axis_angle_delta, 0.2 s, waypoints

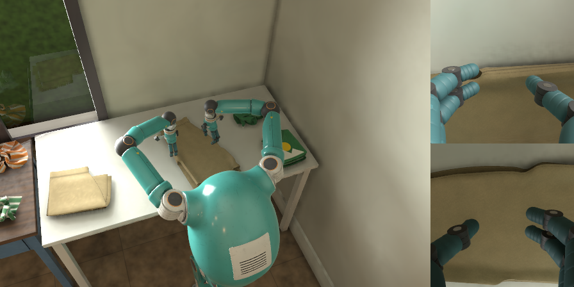R 529 -138 93, 0 0 -100, -96 -26 0, 52, tips 0 -35 145, 12 34 147, -12 34 147. L 534 86 90, 0 1 -100, 100 -8 0, 52, tips 0 35 146, 12 -34 147, -12 -34 147. Base. Camera -685 434 1608, 58 -29 -76, -41 -91 4

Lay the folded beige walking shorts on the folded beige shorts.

right position: -0.2 -0.5 -0.6; rotation: 0.00 0.00 -1.00 4.0; gripper: 5.2; thumb: 0.0 0.0 0.0; index: 0.0 0.0 0.0; middle: 0.0 0.1 0.0
left position: -0.5 -0.6 -0.7; rotation: 0.00 0.00 1.00 1.0; gripper: 5.2; thumb: 0.0 0.0 0.0; index: 0.0 0.0 0.0; middle: 0.0 0.0 0.1
base: 0.0 0.0 0.0
